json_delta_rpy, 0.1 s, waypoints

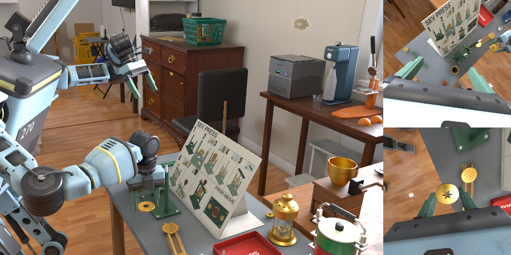R 533 -220 126, 0 0 -100, 93 37 0, 55. L 486 169 387, 47 -23 -85, -44 -90 0, 110. Base. Camera 679 -1210 765, -1 94 -35, 100 2 2

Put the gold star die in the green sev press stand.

{"right": {"position": {"x": -26.7, "y": 79.8, "z": 23.7}, "rotation": {"roll": 0.1, "pitch": 0.4, "yaw": 1.4}, "grip": 0.46}, "left": {"position": {"x": -0.3, "y": -0.2, "z": -1.0}}, "base": {"forward": 0.0, "left": 0.2, "turn_left": 0.0}}
